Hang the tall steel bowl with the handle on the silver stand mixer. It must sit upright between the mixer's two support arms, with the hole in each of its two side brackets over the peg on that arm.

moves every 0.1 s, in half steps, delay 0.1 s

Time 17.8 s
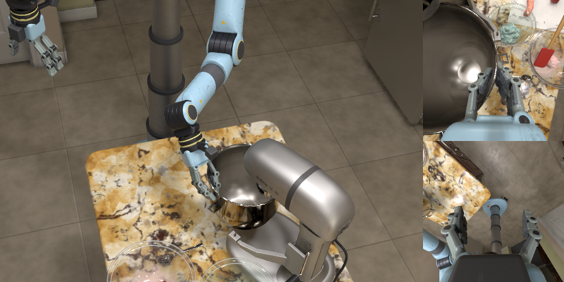C548 R402762541500600500412500547104e409715620 L514828493540576449418505444004e521790596

L500494504504500494500
L500494502504502492500
L500494502504502492500
L498494504504500492500
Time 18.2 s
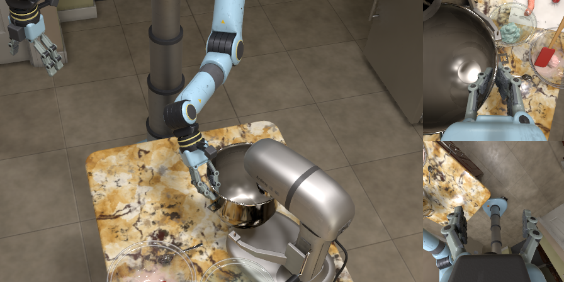C548 R401762542500600500412500547104e409715620 L514828493540576450417507444004e520789596

hold
hold
L502494504502500494500
hold
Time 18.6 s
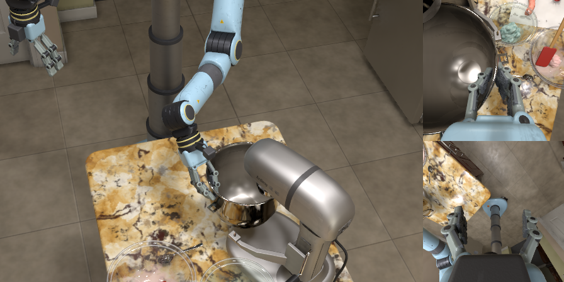C548 R401762542500600500412500547104e409715620 L514828493541576451418508444004e520789596

hold
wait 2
L500492506
hold
hold
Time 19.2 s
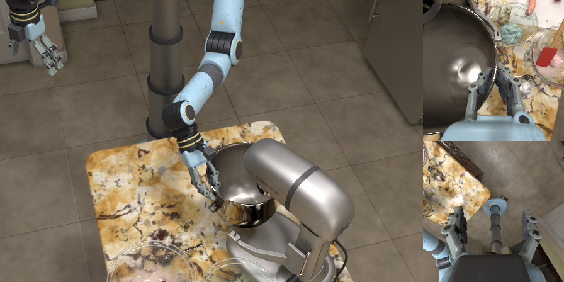C548 R401762542500600500412500547104e409715620 L514828494542576451418509444004e520789596

hold
L514492488
L530490472
L536488468
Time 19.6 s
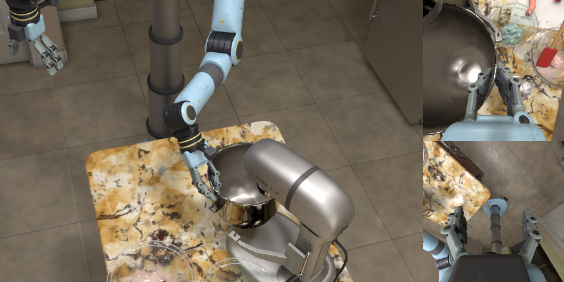C548 R401762542500600500412500547104e409715620 L517827491542576451418509444004e521788594

L530490474
L520490484
L512490490502500494500
L506492498
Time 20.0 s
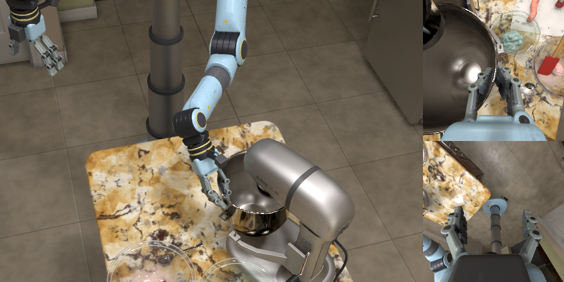C548 R401762542500600500412500547104e409715620 L521827486542576451418509444004e523785590

hold
hold
hold
L504498500502500498500
L510500494502500500500
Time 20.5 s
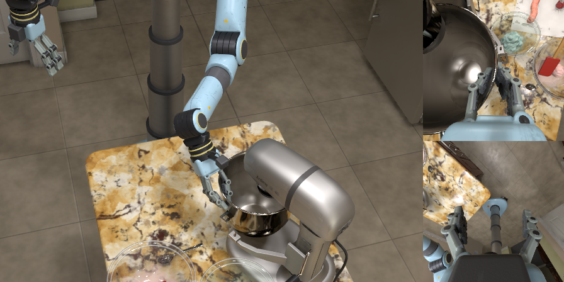C548 R401762542500600500412500547104e409715620 L522827486541577451417509444004e523784590

L518502486
L520500480500500498500
L522500480
L520498484
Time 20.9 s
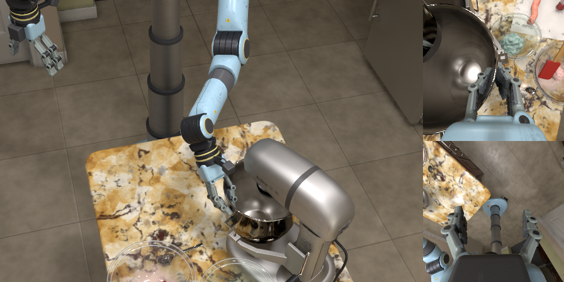C548 R401762541500600500412500547104e409715620 L526829482539577450417506444004e525781587

L516498490
L510496492
L506496498
hold
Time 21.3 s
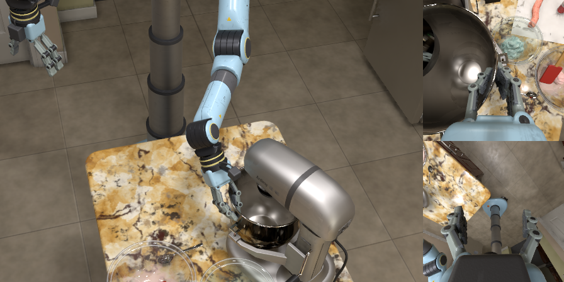C548 R401762542500600500412500547104e409715620 L528830479540577450417506444004e525779585

hold
hold
L500496502
L500498502
L500500502
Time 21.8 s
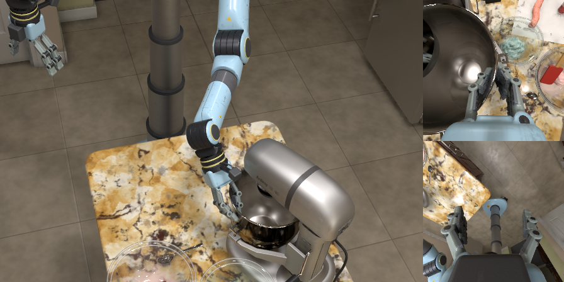C548 R401762542500600500412500547104e409715620 L528830479540577450417506444004e525779585

L500504502
L500506502
L500508504
L500508504
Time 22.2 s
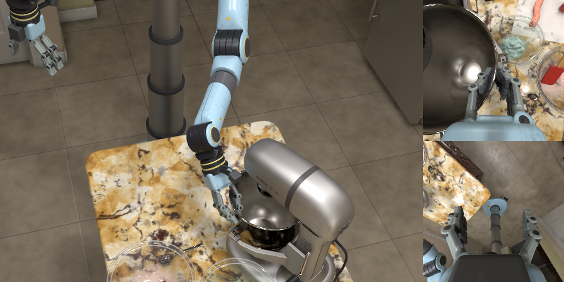C548 R401762542500600500412500547104e409715620 L528833479540577450417506444004e524779584

L500510504
L500508504504498496500
L500508506
hold
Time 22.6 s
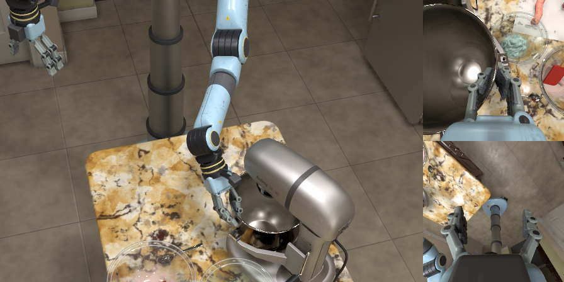C548 R401762542500600500412500547104e409715620 L529836479540578451418507443004e523778584

hold
hold
hold
L500498502498500500540
L500498502498500500540
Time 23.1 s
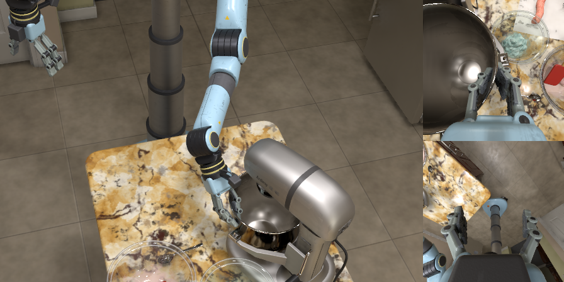C548 R401762542500600500412500547104e409715620 L529836479539578451418506444005e523778584

L500498504500500498540
L500502504502500498536
L500502502
hold
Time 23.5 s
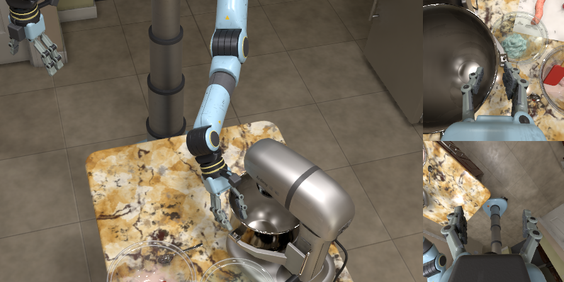C548 R401762542500600500412500547104e409715620 L529836479540577451418506444051e523778584

hold
hold
L500494504
L498486506
L496474510
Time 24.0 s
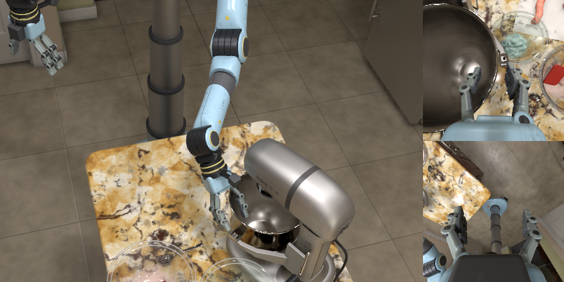C548 R401762542500600500412500547104e409715620 L528835479540577451418506444051e524779584

L492464514
L488458518
L484456520
L478454524
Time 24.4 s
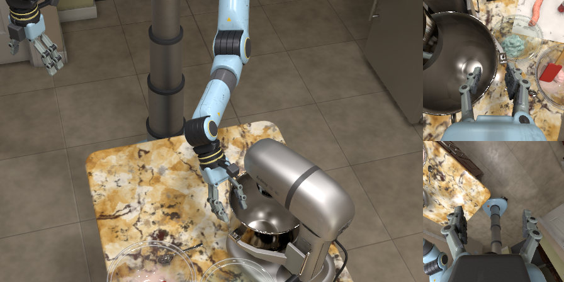C548 R401762542500600500412500547104e409715620 L526827483540577451418506444051e525782587

L470452530
L454454536500500500527
L438458538
L428460540502500500540
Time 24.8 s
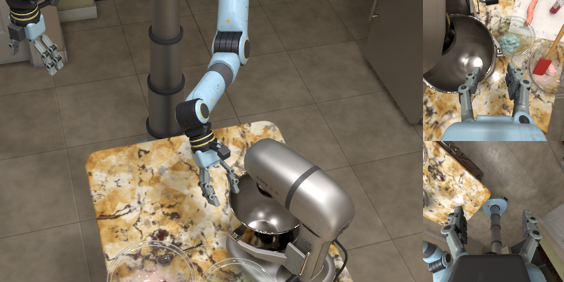C548 R401762542500600500412500547104e409715620 L518818489539577450417506444065e523785591

L424462540502500498539
L430466536
L444474528500498500500
L464480518
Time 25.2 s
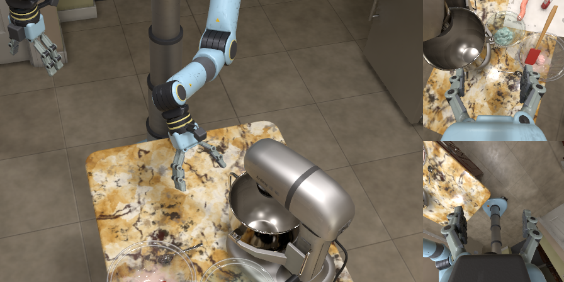C548 R401762542500600500412500547104e409715620 L504811496540577451417507444104e514787594

hold
hold
hold
hold
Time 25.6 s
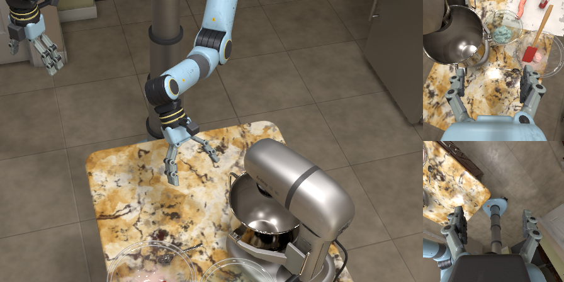C548 R401762542500600500412500547104e409715620 L502810497540577451418506444104e512787594

hold
hold
hold
L500500500
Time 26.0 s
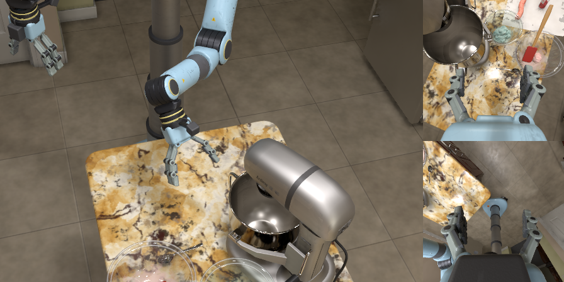C548 R401762542500600500412500547104e409715620 L502810497540577451418506444104e512787594

hold
hold
hold
hold
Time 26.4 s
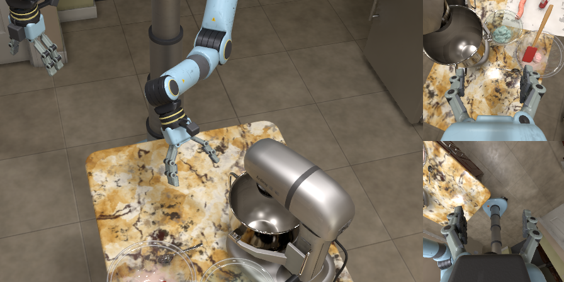C548 R401762542500600500412500547104e409715620 L502810496540577451418506444104e512787594

hold
hold
hold
hold
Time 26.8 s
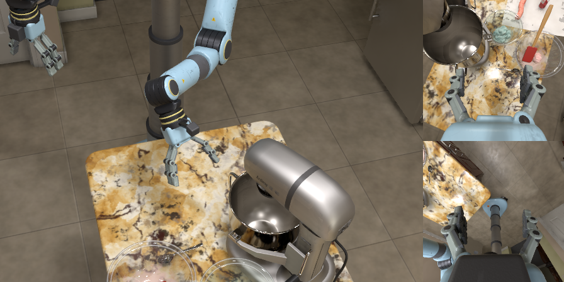C548 R401762542500600500412500547104e409715620 L502810496540577451418506444104e512787594

done
